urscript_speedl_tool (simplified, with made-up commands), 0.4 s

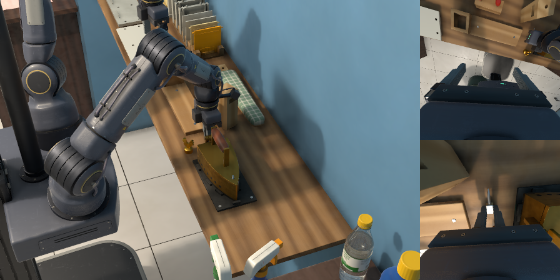R -14 1178 1348, 3 100 -6, 36 -7 -93, 15. L -169 915 1499, 0 100 0, 48 0 -88, 110. Base. Camera 2018, -1 66 75, 100 1 0

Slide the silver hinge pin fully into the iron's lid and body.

right: speedl(in_tool([-0.008, 0.010, -0.074, 0.00, 0.00, 0.00]), a=5)
right: rq_move(255)
left: speedl(in_tool([0.000, 0.000, 0.000, 0.00, 0.00, 0.00]), a=5)
left: rq_move(0)
set_base([0.000, 0.000, 0.000])
